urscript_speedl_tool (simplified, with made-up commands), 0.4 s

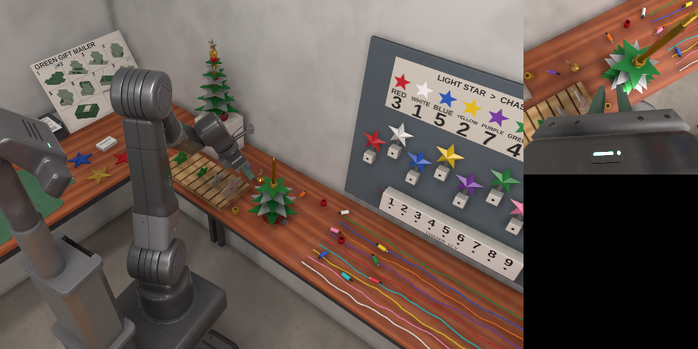R -45 943 1026, 45 88 12, 42 -9 -90, 20. Base. Camera 1112, 0 68 73, 100 0 0

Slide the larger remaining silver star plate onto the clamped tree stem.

speedl(in_tool([-0.083, -0.166, 0.034, 0.35, -0.86, -0.77]), a=5)
rq_move(208)
set_base([0.000, 0.000, 0.000])
